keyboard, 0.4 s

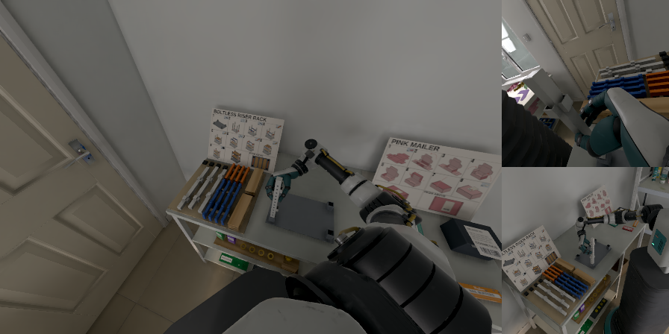R 93 545 371, -28 49 -83, -94 2 33, 15, tips 14 29 124, 24 59 125, 6 60 125, -10 43 56, -22 41 51. Base. Camera 712, 0 71 70, 100 0 0

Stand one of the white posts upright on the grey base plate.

> d4 r6 w9 z15 thumb -1 -14 2 index 1 13 1 middle 0 13 2 ring 0 -2 3 little -1 0 2
